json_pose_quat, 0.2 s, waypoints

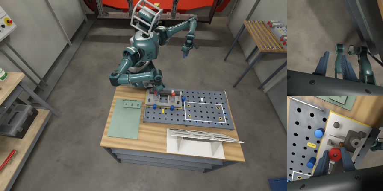R 403 -298 999, 0 0 -100, -93 36 0, 28. L 349 214 1028, 0 0 -100, -14 -99 0, 30. Base. Camera 792 -849 1915, -40 41 -82, 74 67 -3
{"right": {"position": [0.403, -0.298, 0.999], "rotation": [0.001, -0.564, 0.826, 0.000], "gripper": 0.028}, "left": {"position": [0.349, 0.214, 1.028], "rotation": [0.001, -0.998, 0.068, -0.002], "gripper": 0.030}, "base": [0.000, 0.000, 0.000]}

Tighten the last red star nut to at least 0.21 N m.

{"right": {"rotation": [0.000, -0.513, 0.858, 0.000], "gripper": 0.000}, "left": {"position": [0.349, 0.215, 1.028], "rotation": [0.000, -0.998, 0.068, 0.000]}}
